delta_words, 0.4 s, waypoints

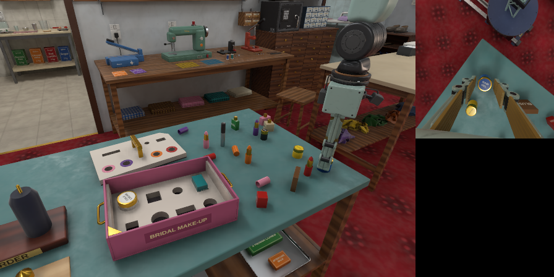R 366 431 624, 0 100 0, -53 0 -85, 53. Camera 478, 0 50 86, 100 0 0

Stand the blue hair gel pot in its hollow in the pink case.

R right 0 close 21
